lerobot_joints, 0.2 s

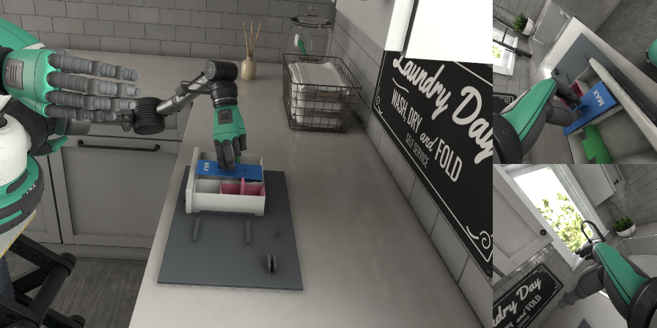R joints 123 73 -46 131 -125 92 -53, 448 -261 1345, 89 41 -17, 44 -87 21, 96, tips 15 -12 123, 21 106 124, 4 106 125, -13 107 122, -28 104 102. L joints 86 37 -40 90 87 -97 -44, 571 148 1012, 21 10 -97, -7 99 9, 3, tips 15 -37 124, 24 -54 126, 6 -55 125, -10 -42 56, -22 -42 51. Torso joints 160. Base. Camera 619 -796 1521, 0 88 -47, 100 4 7
{"right_j1.pos": 123.3, "right_j2.pos": 72.7, "right_j3.pos": -45.8, "right_j4.pos": 130.7, "right_j5.pos": -125.3, "right_j6.pos": 92.0, "right_j7.pos": -53.2, "right_grip.pos": 100, "right_thumb_x.pos": 14.9, "right_thumb_y.pos": -12.0, "right_thumb_z.pos": 123.1, "right_index_x.pos": 21.1, "right_index_y.pos": 105.6, "right_index_z.pos": 124.2, "right_middle_x.pos": 3.9, "right_middle_y.pos": 106.3, "right_middle_z.pos": 125.3, "right_ring_x.pos": -12.6, "right_ring_y.pos": 106.7, "right_ring_z.pos": 121.6, "right_little_x.pos": -28.2, "right_little_y.pos": 104.4, "right_little_z.pos": 102.2, "left_j1.pos": 86.4, "left_j2.pos": 36.8, "left_j3.pos": -39.7, "left_j4.pos": 89.5, "left_j5.pos": 87.3, "left_j6.pos": -97.3, "left_j7.pos": -44.4, "left_grip.pos": 3, "left_thumb_x.pos": 14.5, "left_thumb_y.pos": -37.0, "left_thumb_z.pos": 124.5, "left_index_x.pos": 24.3, "left_index_y.pos": -54.2, "left_index_z.pos": 125.7, "left_middle_x.pos": 5.7, "left_middle_y.pos": -54.9, "left_middle_z.pos": 125.2, "left_ring_x.pos": -9.7, "left_ring_y.pos": -42.3, "left_ring_z.pos": 56.0, "left_little_x.pos": -21.9, "left_little_y.pos": -41.8, "left_little_z.pos": 50.5, "t1.pos": 160.1, "forward.pos": 0.0, "left.pos": 0.0, "turn_left.pos": 0.0}

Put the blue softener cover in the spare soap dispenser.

{"right_j1.pos": 123.3, "right_j2.pos": 72.7, "right_j3.pos": -45.8, "right_j4.pos": 130.7, "right_j5.pos": -125.3, "right_j6.pos": 92.1, "right_j7.pos": -53.2, "right_grip.pos": 100, "right_thumb_x.pos": 14.9, "right_thumb_y.pos": -12.0, "right_thumb_z.pos": 123.1, "right_index_x.pos": 21.1, "right_index_y.pos": 105.6, "right_index_z.pos": 124.2, "right_middle_x.pos": 3.9, "right_middle_y.pos": 106.3, "right_middle_z.pos": 125.3, "right_ring_x.pos": -12.6, "right_ring_y.pos": 106.7, "right_ring_z.pos": 121.6, "right_little_x.pos": -28.2, "right_little_y.pos": 104.3, "right_little_z.pos": 102.2, "left_j1.pos": 85.6, "left_j2.pos": 37.2, "left_j3.pos": -39.7, "left_j4.pos": 90.0, "left_j5.pos": 87.2, "left_j6.pos": -96.8, "left_j7.pos": -44.5, "left_grip.pos": 0, "left_thumb_x.pos": 17.7, "left_thumb_y.pos": -59.3, "left_thumb_z.pos": 115.7, "left_index_x.pos": 21.3, "left_index_y.pos": -42.4, "left_index_z.pos": 120.9, "left_middle_x.pos": 5.4, "left_middle_y.pos": -45.6, "left_middle_z.pos": 120.4, "left_ring_x.pos": -9.8, "left_ring_y.pos": -42.5, "left_ring_z.pos": 55.8, "left_little_x.pos": -21.6, "left_little_y.pos": -41.8, "left_little_z.pos": 50.5, "t1.pos": 160.1, "forward.pos": -0.2, "left.pos": 0.0, "turn_left.pos": 0.0}
